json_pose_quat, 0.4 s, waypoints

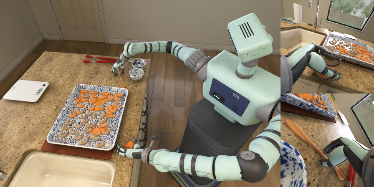R 334 -637 923, -4 -6 -100, 93 -36 -1, 31, tips 13 15 105, 18 60 105, 4 59 105. L 589 -150 956, -23 -83 -50, -96 27 1, 76, tips 13 5 105, 18 -83 105, 3 -84 106. Camera 786 218 1720, -41 -56 -72, -80 60 -1
{"right": {"position": [0.334, -0.637, 0.923], "rotation": [0.013, 0.823, 0.567, -0.032], "gripper": 0.031, "thumb": [0.013, 0.015, 0.105], "index": [0.018, 0.060, 0.105], "middle": [0.004, 0.059, 0.105]}, "left": {"position": [0.589, -0.150, 0.956], "rotation": [0.399, 0.526, -0.688, 0.300], "gripper": 0.076, "thumb": [0.013, 0.005, 0.105], "index": [0.018, -0.083, 0.105], "middle": [0.003, -0.084, 0.106]}}

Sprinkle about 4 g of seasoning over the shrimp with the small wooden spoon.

{"right": {"rotation": [0.013, 0.823, 0.567, -0.031], "gripper": 0.044, "thumb": [0.013, 0.011, 0.105], "index": [0.018, 0.068, 0.105], "middle": [0.004, 0.067, 0.105]}, "left": {"gripper": 0.078, "thumb": [0.013, 0.006, 0.104], "index": [0.018, -0.084, 0.105], "middle": [0.003, -0.086, 0.105]}}
